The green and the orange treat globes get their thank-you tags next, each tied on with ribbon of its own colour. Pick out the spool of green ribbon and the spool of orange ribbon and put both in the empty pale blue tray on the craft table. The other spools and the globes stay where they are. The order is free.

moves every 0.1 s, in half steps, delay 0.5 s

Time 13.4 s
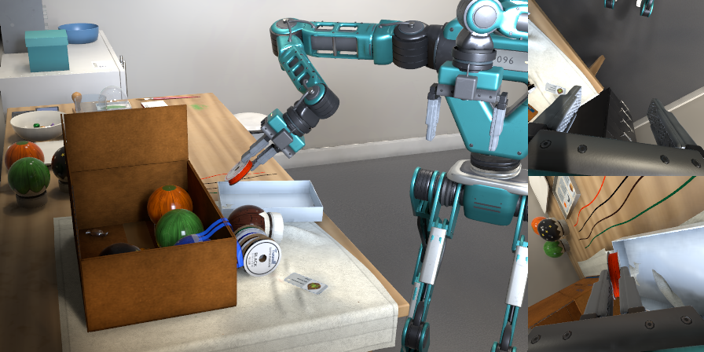C523 R495643587427568501568573499015e519586656 L590601511500600500590500456094e662557513

R499500497
hold
R500500500
hold
R499516502
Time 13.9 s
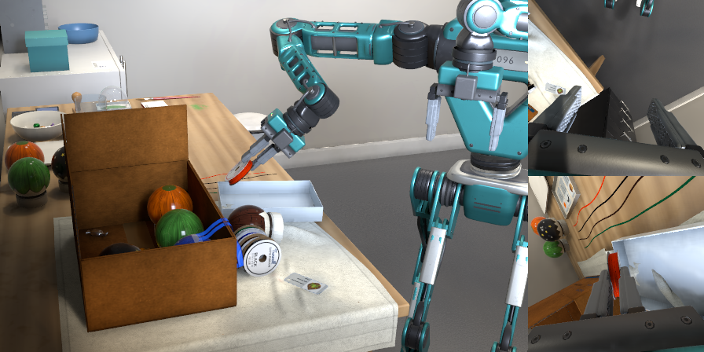C523 R495643587427568501568573499015e519586656 L590601511500600500590500456094e662557513

R498542504
R498552504
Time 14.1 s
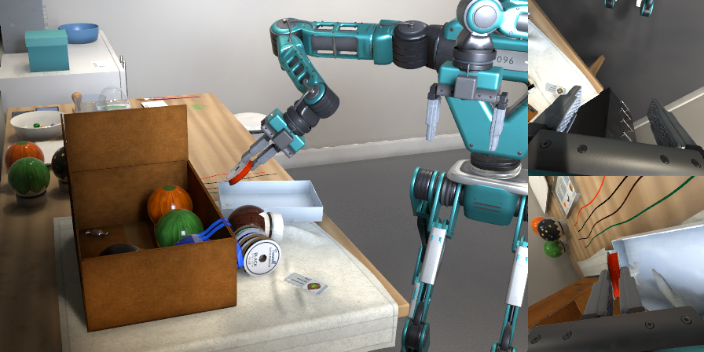C523 R495643587427568501568573499015e519586655 L590601511500600500590500456094e662557513

R499538502
R502522501500500500540
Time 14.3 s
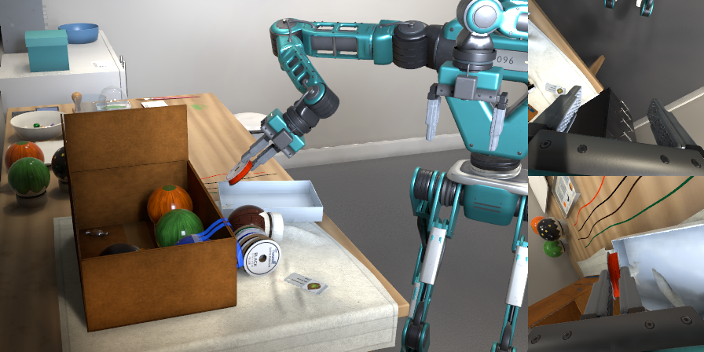C523 R495643587427568501568573499015e519586655 L590601511500600500590500456094e662557513

R500510500500500500540
R500504500500500500540
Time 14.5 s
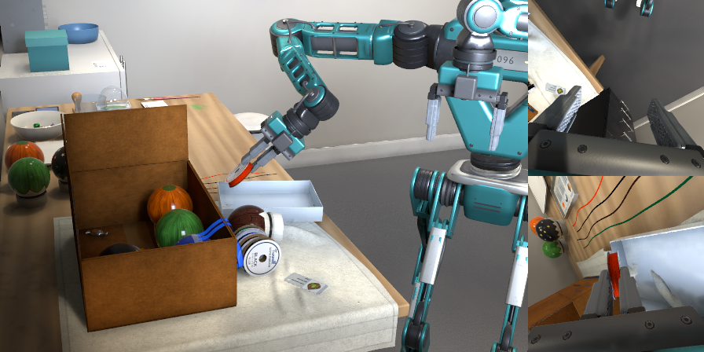C523 R495647587427568501568573499015e519587655 L590601511500600500590500456094e662557513

R500500500500500500540
R500500500500500500540
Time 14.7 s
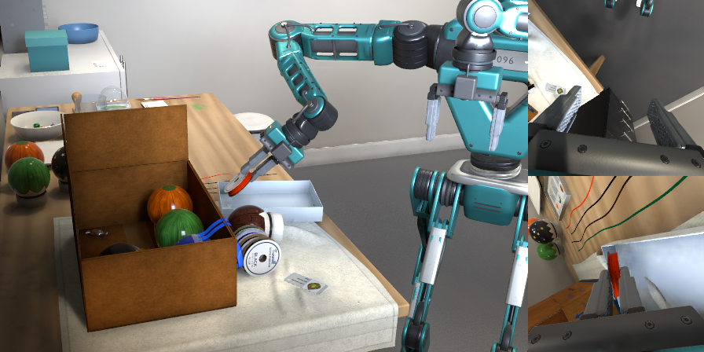C523 R495652587427568501568573499015e519588653 L589601511500600500590500456094e662557513

R500500500500500500540
R500500500500500500540
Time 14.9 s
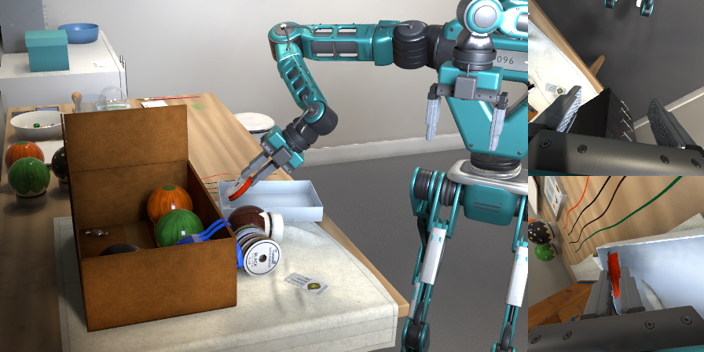C523 R495653587427568501568573499024e518588653 L590601511500600500590500456094e662557513

R500500500500500500533
hold
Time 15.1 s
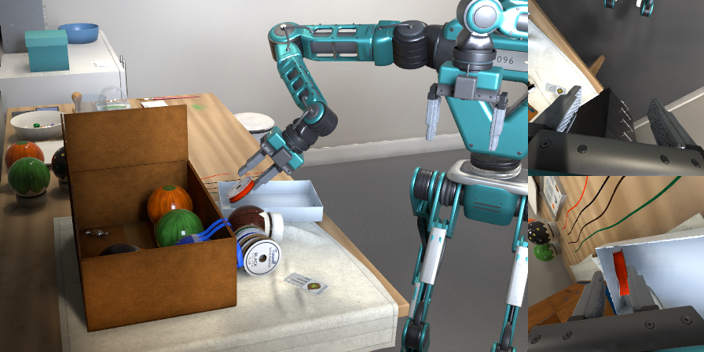C523 R495653587427568501568573499042e518588653 L590601511500600500590500456094e662557513

hold
hold
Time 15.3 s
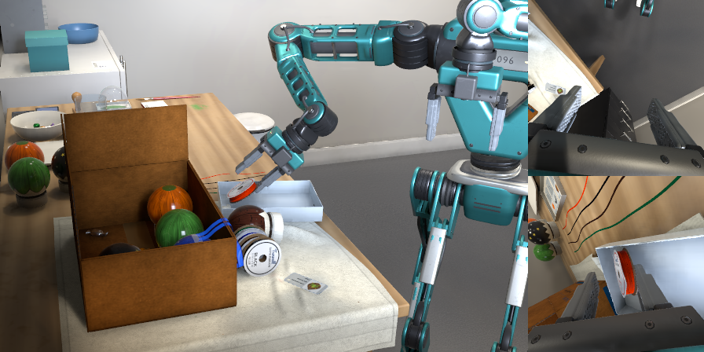C523 R495653587427568501568573499060e518588653 L590601511500600500590500456094e662557513

hold
hold
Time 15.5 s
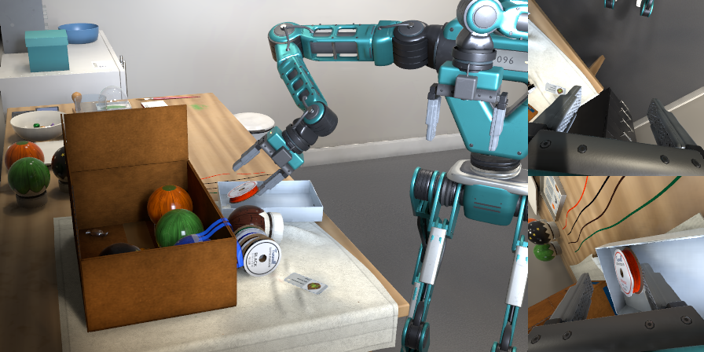C523 R495653587427568501568573499078e518588653 L590601511500600500590500456094e662557513

hold
hold
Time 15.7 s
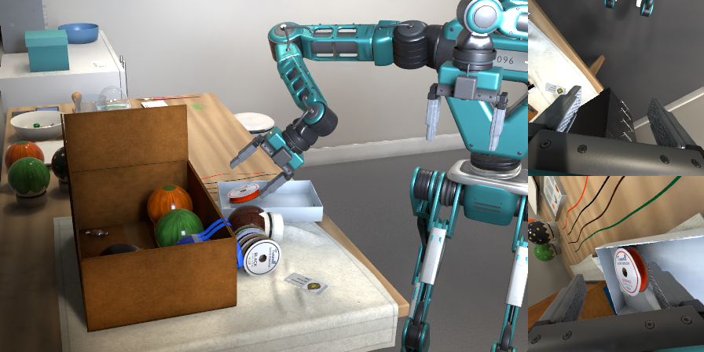C523 R495653587427568501568573499093e518588653 L590601511500600500590500456094e662557513

hold
R499500502
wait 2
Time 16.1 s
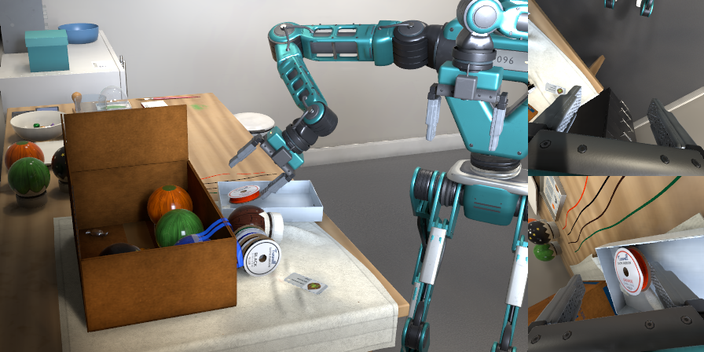C523 R495653587427568501568573499093e518588653 L590601511500600500590500456094e662557513

hold
R519480495
R537462489498502499470
R537458474492508499500
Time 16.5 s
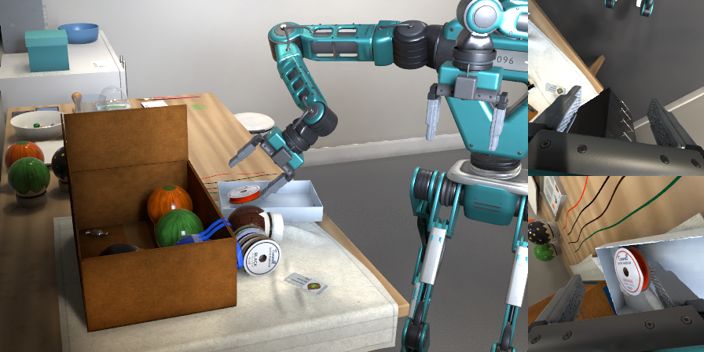C523 R495653587427568501568573499093e518588653 L590601511500600500590500456094e662557513

R529464462484514496500
R520472452478518495500
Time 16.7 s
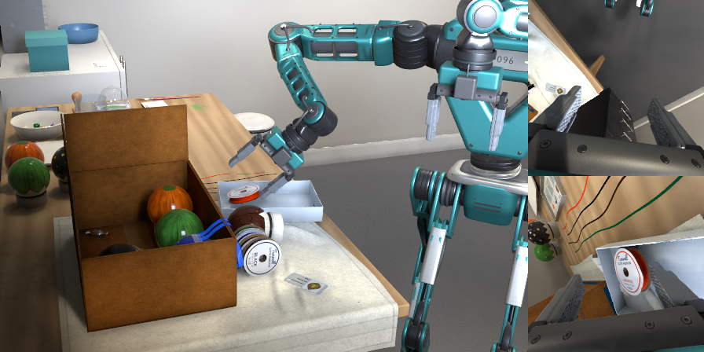C523 R495653587427568501568573499093e518588653 L590601511500600500590500456094e662557513

R514480445474522494500e489506450
R510490441474522494500
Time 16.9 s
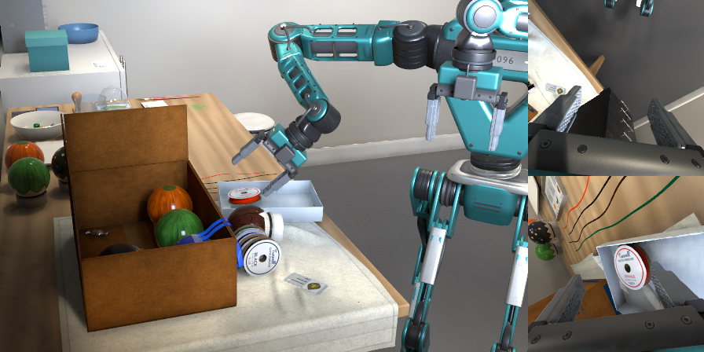C523 R499649586427568501568573498093e518588653 L590601511500600500590500456094e662557513

R506494440474522495500
R506496440474522495500
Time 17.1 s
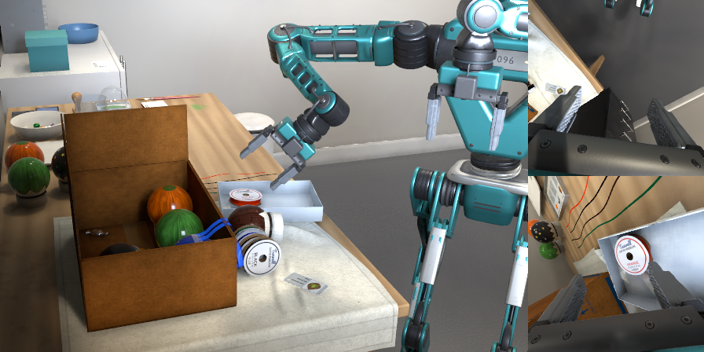C523 R502645582428569501569572491080e517589649 L589601511500600500590500456094e662557513

R505498437474522494500
R504500439474522494500
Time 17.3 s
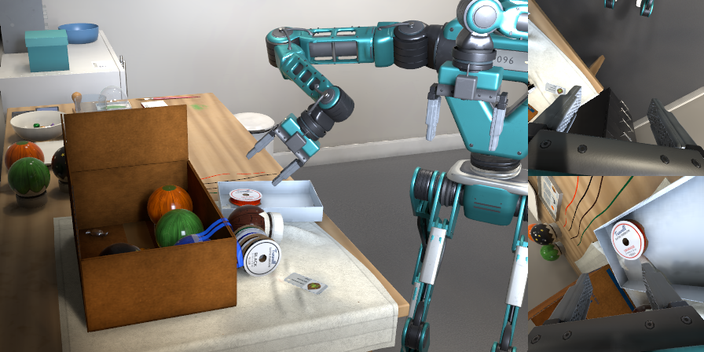C523 R504642576430571500569569478063e516590644 L590601511500600500590500456094e662557513

R504500439474522495500
R504498439474520495500
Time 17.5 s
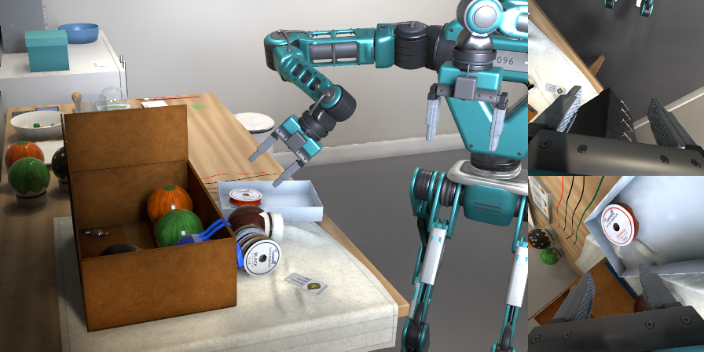C523 R505642570431572499568565466063e515591638 L590601511500600500590500456094e662557513

R502498438474520495500
R502498438474522494500
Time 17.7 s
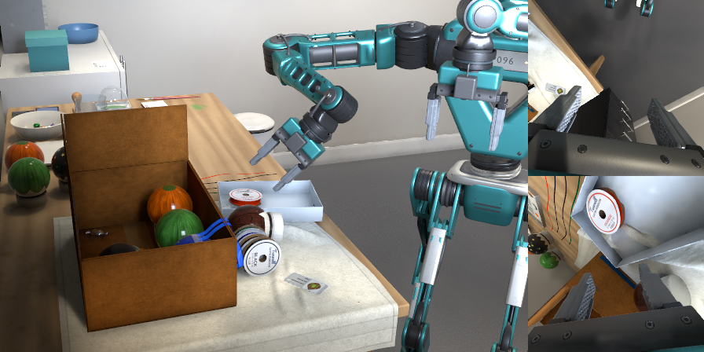C523 R505641563432574497566559454063e515593632 L590601511500600500590500456094e662557513

R505498437474522494500
R504498439474520495500e510508456
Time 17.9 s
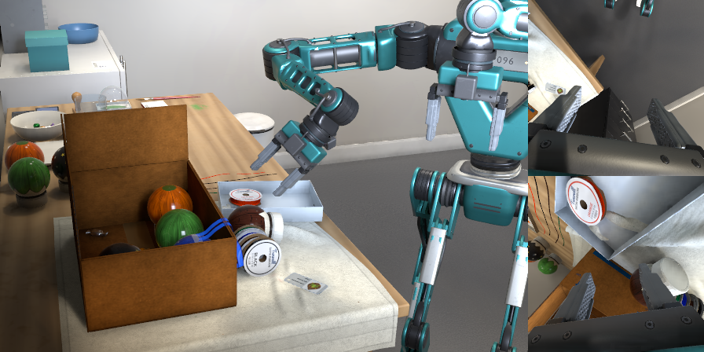C523 R506641556434575496563553442063e515594626 L590601511500600500590500456094e662557513

R502500438474520495500e511504453
R502498438474522495500
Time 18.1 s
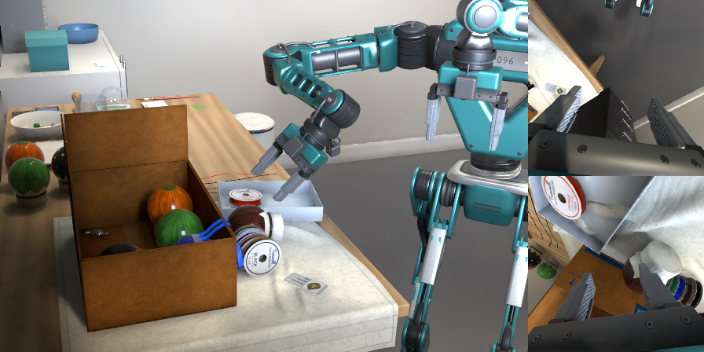C523 R506641549435575494558545433063e516596621 L590601511500600500590500456094e662557513

R504498439474522494500
R504498439474522494500
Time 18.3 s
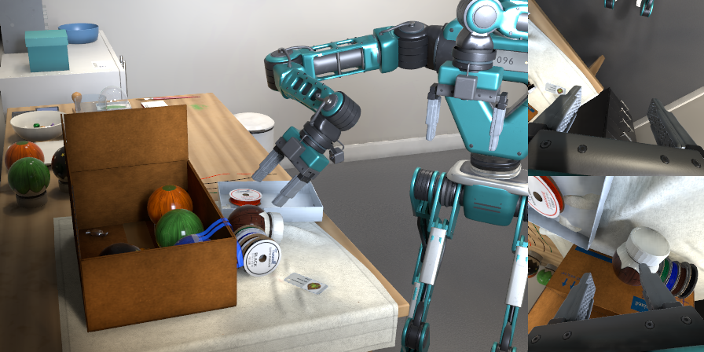C523 R506641542436576492553537424063e517598616 L590601511500600500590500456094e662557513

R502498438474520495500
R503498441477518497500
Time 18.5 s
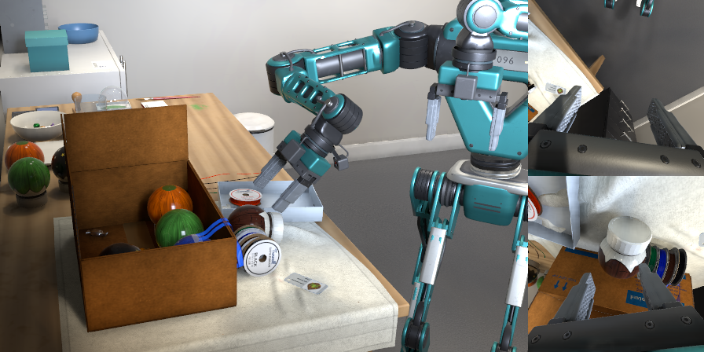C523 R507641535437577490547528416063e518598610 L590601511500600500590500456094e662557513

R502498449484514498500
R502498470490506498500
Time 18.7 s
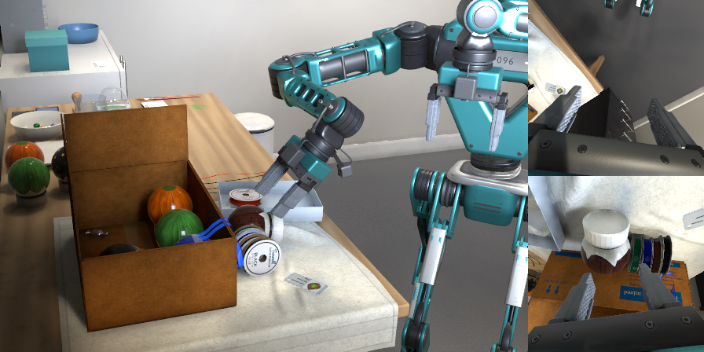C523 R507641528437577488540518410063e520599605 L590601511500600500590500456094e662557513

hold
hold
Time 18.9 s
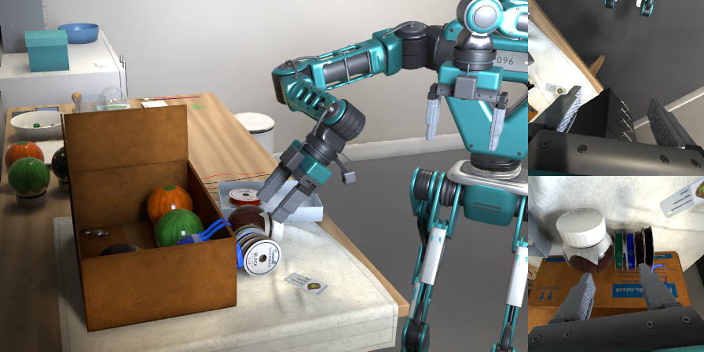C523 R507641521438577485533508406063e522601600 L590601511500600500590500456094e662557513

R500500500500500500500
hold
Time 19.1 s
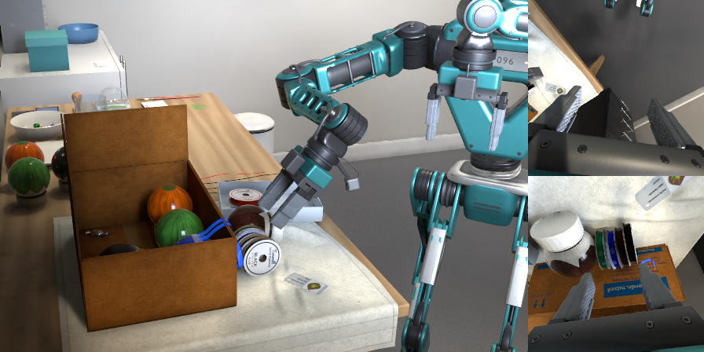C523 R508641515438577484527502404063e524602596 L590601511500600500590500456094e662557513

R494502498
R463508489
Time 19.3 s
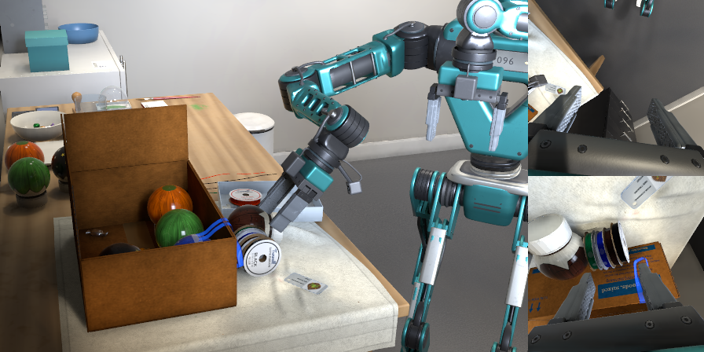C523 R508640514438577483526500404063e524602595 L590601511500600500590500456094e662557513

R434518481
R439528485
R461532490
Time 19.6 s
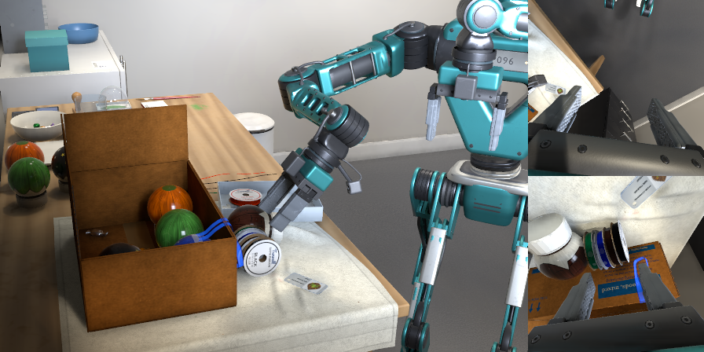C523 R508640514438577483526500404063e524602595 L590601511500600500590500456094e662557513

R481528494
R494522498
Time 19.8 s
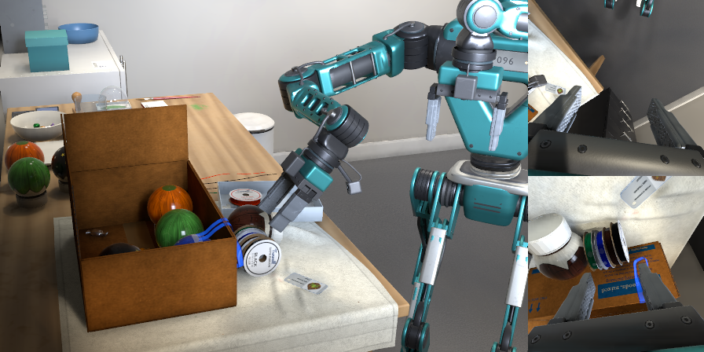C523 R506641514438577483526500404063e525602595 L590601511500600500590500456094e662557513

R507510503
R521500507
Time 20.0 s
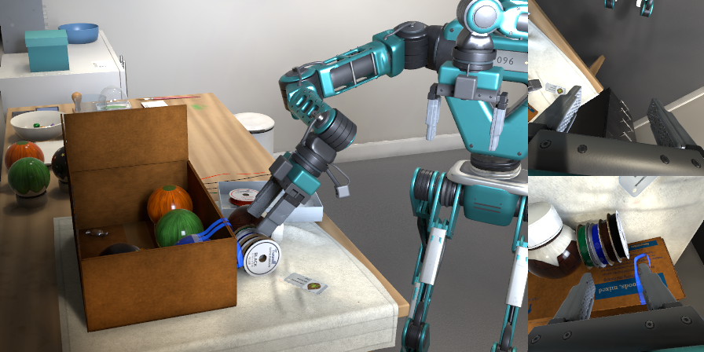C523 R498643512438577483526500403063e525602594 L589601511500600500590500456094e662557513

R533500509e495494507
R541500511e496494505
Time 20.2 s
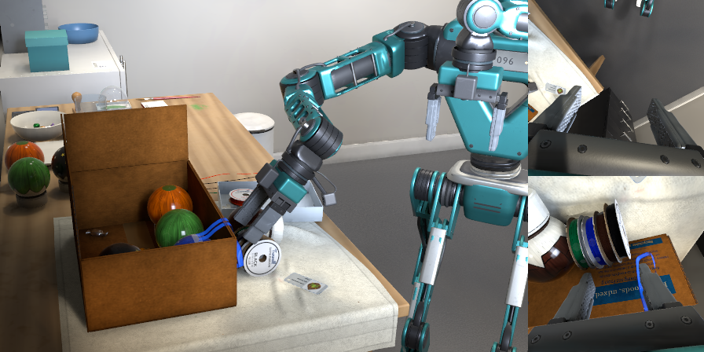C523 R495646511438577483526500403063e526603593 L590601511500600500590500456094e662557513

R547502513e499506508
R548506516e500510506
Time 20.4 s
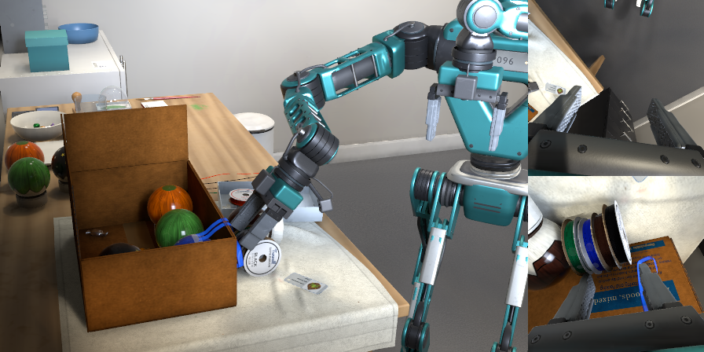C523 R495648511438577483526500404063e526604594 L590601511500600500590500456094e662557513

R546508515
R542510513
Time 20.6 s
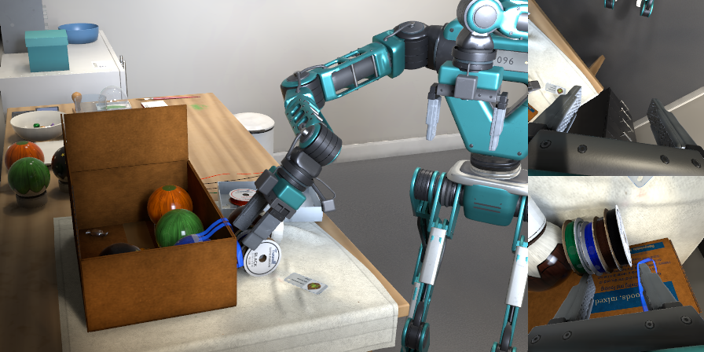C523 R498648511438576483527500404063e525603594 L590601511500600500590500456094e662557513

R533512509
R523508507
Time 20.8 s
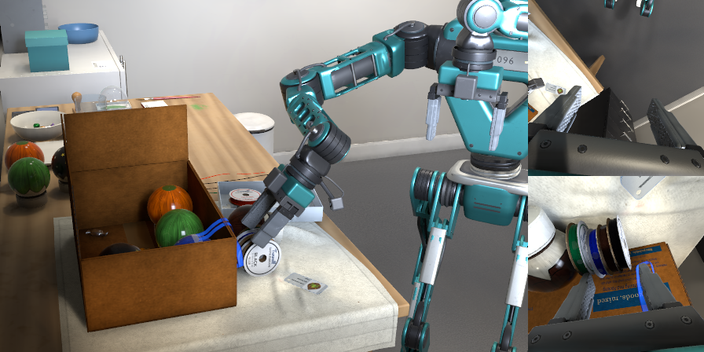C523 R502647512438576483527500404063e525604595 L590601511500600500590500456094e662557513

R516488504
R508470506500500500460
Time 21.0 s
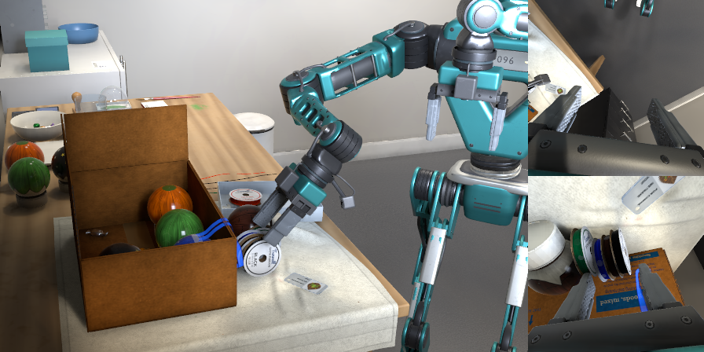C523 R508647514438576483527500404063e525604595 L590601511500600500590500456094e662557513

R500476520
R496492535
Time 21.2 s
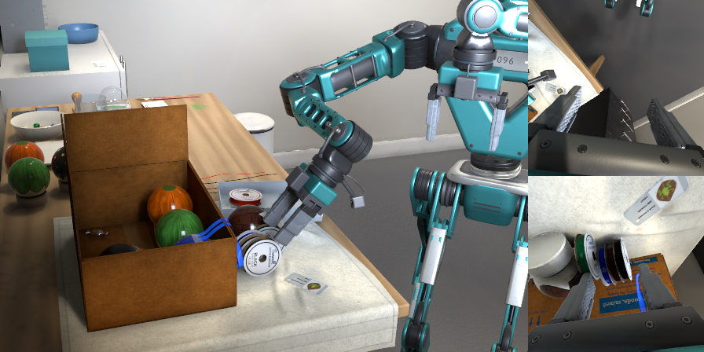C523 R512648515438576483527500404063e525605595 L590601511500600500590500456094e662557513

R493500543
R493500538
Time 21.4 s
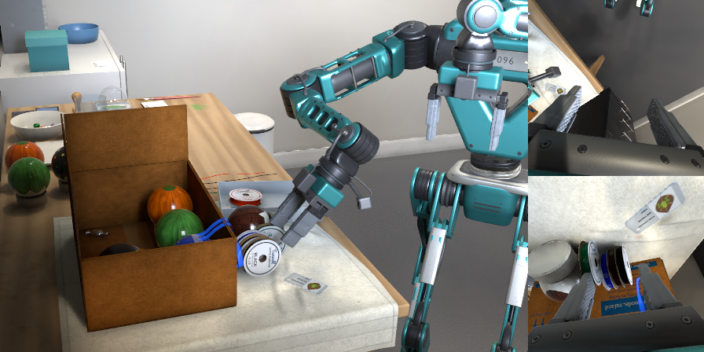C523 R514649516438577483527500404063e526606595 L589601511500600500590500456094e662557513

R496500524
hold
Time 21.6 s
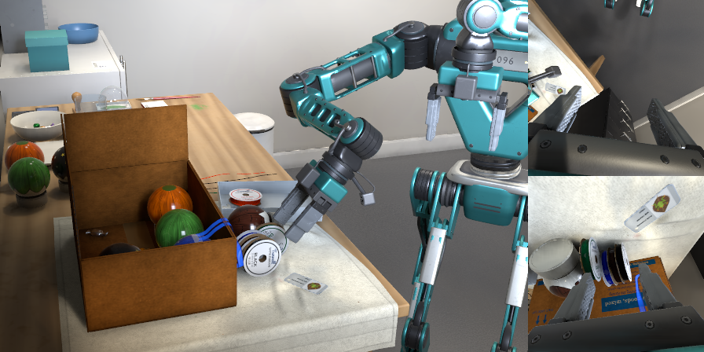C523 R515645517438577483527500404063e524605597 L590601511500600500590500456094e662557513

hold
hold
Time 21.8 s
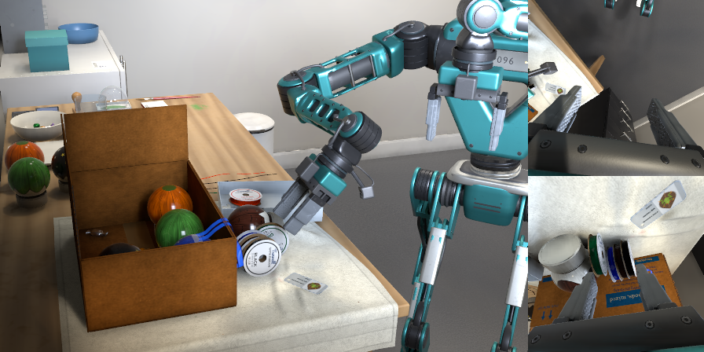C523 R514645521438577483527500404047e523605601 L589601511500600500590500456094e662557513

R488516497500504500500
R478528495500506500500
